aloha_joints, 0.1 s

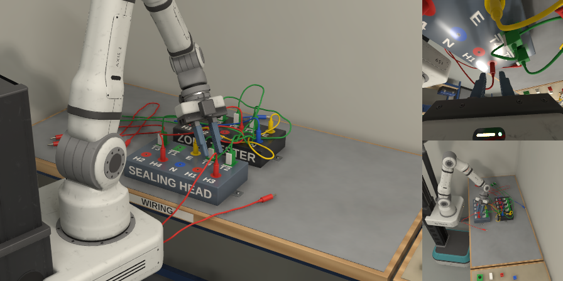R joints -15 12 133 -34 59 145, 377 -28 105, -15 -54 -83, 96 -27 0, 26. Torso joints 481. Base. Camera -632 -1001 805, 65 63 -43, 70 -71 2
[-0.255, 0.214, 2.324, -0.598, 1.021, 2.529, 0.24, 0.481, 0.000, 0.000, 0.000]

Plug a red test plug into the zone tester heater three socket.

[-0.279, 0.135, 2.262, -0.545, 1.150, 2.456, 0.24, 0.481, 0.000, 0.000, 0.000]
